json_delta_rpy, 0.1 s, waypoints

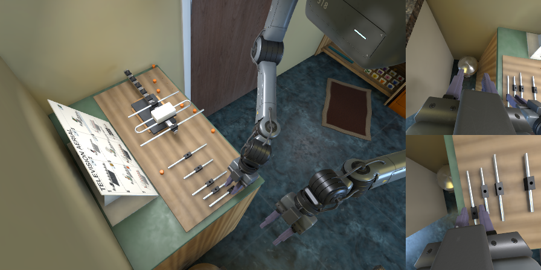R 364 107 51, 36 8 -93, 22 -98 0, 27. L 371 317 207, 63 11 -77, 17 -99 0, 44. Base. Camera 642 371 967, -25 -48 -84, -91 42 4

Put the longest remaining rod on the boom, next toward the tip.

{"right": {"position": {"x": 0.0, "y": 0.3, "z": -15.5}, "rotation": {"roll": 0.1, "pitch": 0.4, "yaw": 0.1}}, "base": {"forward": 0.0, "left": 0.4, "turn_left": 0.0}}
